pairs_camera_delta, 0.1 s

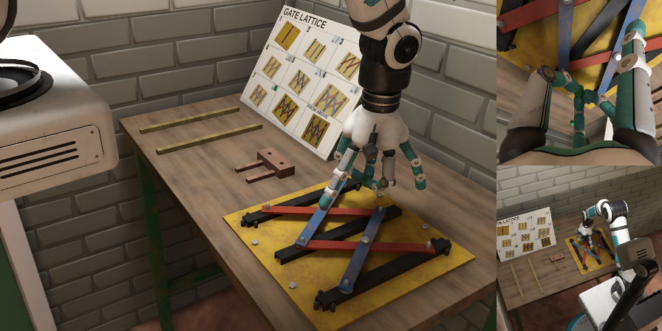R 210 32 806, 0 85 52, -29 -50 81, 12, tips 0 -14 132, 97 -31 142, 8 11 132, -8 11 132, -90 -29 145. Base. Camera 512, 0 -86 -52

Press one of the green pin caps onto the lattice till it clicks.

position x=+21 y=+24 z=-13 rotation rx=-0.5 ry=-4.5 rz=-3.2 grip=-12 thumb thumb_x=+0 thumb_y=+6 thumb_z=-4 index index_x=+3 index_y=-1 index_z=-2 middle middle_x=-4 middle_y=-5 middle_z=-4 ring ring_x=+3 ring_y=-4 ring_z=-3 little little_x=+0 little_y=+0 little_z=+0
